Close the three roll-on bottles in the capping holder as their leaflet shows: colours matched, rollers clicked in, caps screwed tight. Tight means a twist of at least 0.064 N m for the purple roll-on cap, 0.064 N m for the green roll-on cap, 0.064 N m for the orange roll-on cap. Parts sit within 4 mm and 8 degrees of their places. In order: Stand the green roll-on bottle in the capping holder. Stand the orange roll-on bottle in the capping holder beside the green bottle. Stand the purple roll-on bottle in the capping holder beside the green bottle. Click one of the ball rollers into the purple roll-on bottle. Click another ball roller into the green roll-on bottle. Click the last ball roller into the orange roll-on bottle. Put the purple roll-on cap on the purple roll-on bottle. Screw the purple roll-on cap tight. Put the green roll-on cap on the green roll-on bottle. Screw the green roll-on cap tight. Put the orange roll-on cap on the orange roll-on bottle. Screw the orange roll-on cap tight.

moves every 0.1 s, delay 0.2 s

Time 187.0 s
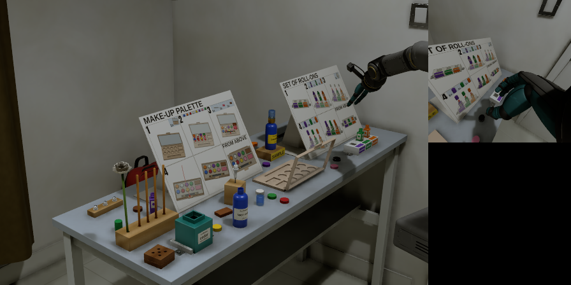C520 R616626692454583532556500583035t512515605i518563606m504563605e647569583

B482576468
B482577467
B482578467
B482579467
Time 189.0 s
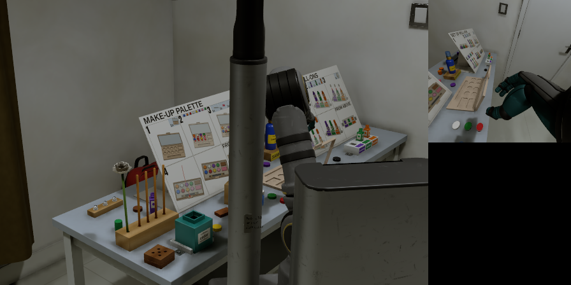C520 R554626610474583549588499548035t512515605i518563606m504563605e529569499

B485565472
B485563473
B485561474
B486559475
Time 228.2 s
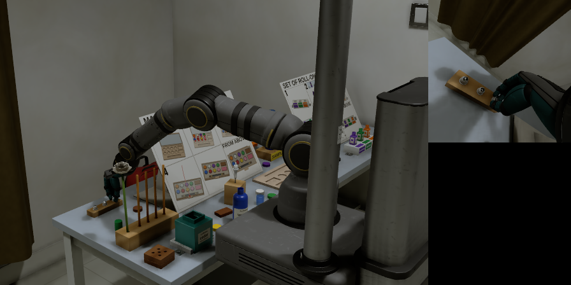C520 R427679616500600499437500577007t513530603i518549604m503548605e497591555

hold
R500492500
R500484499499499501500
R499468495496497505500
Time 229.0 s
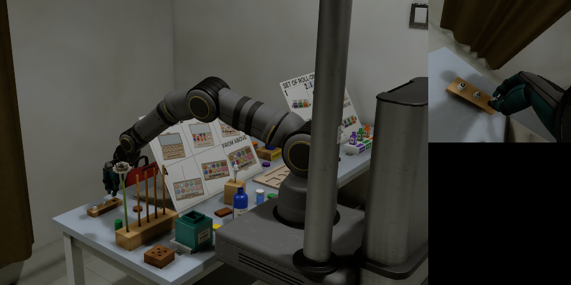C520 R426672615496600496435500576006t513530604i518549604m503548604e500584556

R521421476481492520500t500507498i499495499m500497499
R533424479482496518500
R542428483484500515500i500495498
R544434488488504511500
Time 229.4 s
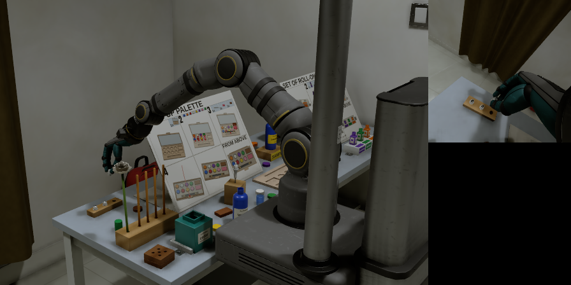C520 R428650607478594476427500569006t513530603i517549604m503548604e518568566

R540439493492506508500t501507498i500495498
R529451496494505505500
R517464499
R508479500497501501500
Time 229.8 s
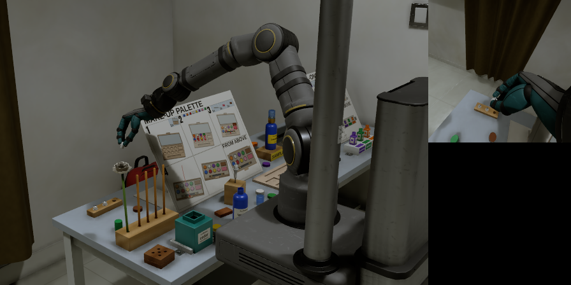C520 R440627602464586464429499571005t513530603i518548604m503548604e538555565

Rt500506499i500496499
Rt500504499i500497499
Rm501498500
hold
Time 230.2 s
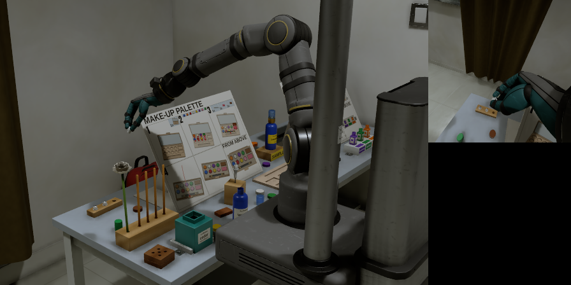C520 R445618602461584462431500573005t513530604i518548604m503548604e543551561

hold
B500499500
B498495500
B497489500
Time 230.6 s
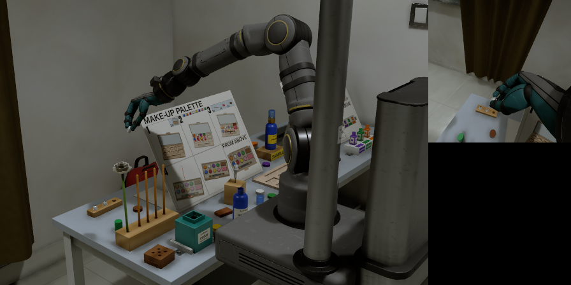C520 R445618602461584462431500573006t513530604i518548604m504548605e543551561

B495482500
B493475500
B491469500
B489463500
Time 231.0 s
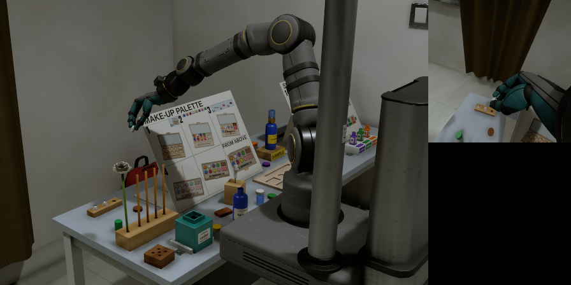C520 R449618605461584462431500573006t513530604i518548604m504548605e549551565

B488458500
R501499501 B486453500
B485448500
B483443500
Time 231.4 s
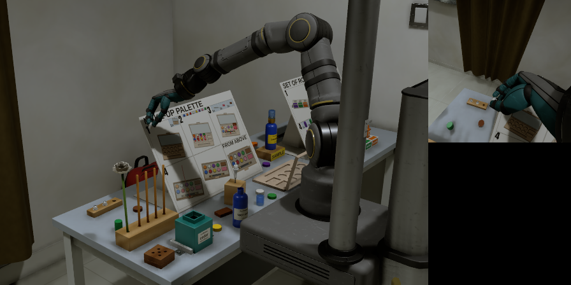C520 R460618612461584462431500573006t513530604i518548604m504548605e559551572

B482439500
B481435500
B480432500
B479429500
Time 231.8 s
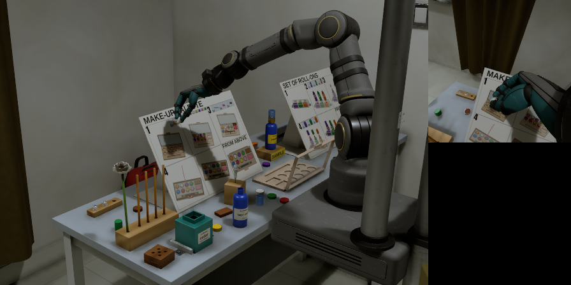C520 R480618625461584462431500573006t513530604i518548604m504548605e578551584

B479427500
B478426500
B478425500
Rm500497498 B478424500
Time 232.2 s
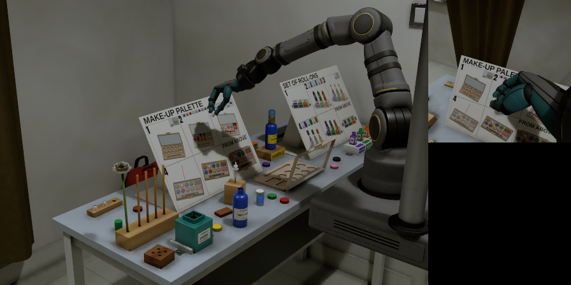C520 R508618643461584462431500573006t513530604i518548604m504548605e609551605

B478424501
B478425501
B478426500
B479427500
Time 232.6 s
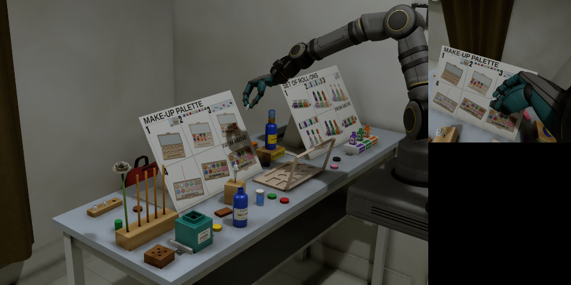C520 R531618659461584462431500573006t513530604i518548604m504548605e630551618

B479429500
B480432500
B481436500
B483440500
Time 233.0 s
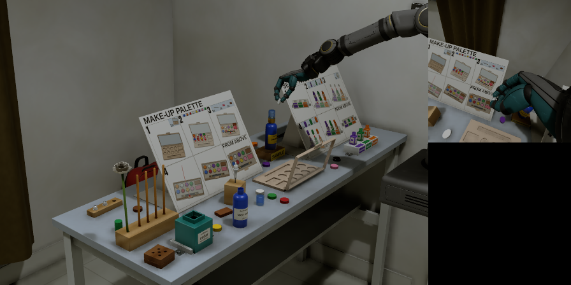C520 R557618675461584462431500572006t513530604i518548604m504548605e655551635

B484444500
B485448500
B486453500
B488458500
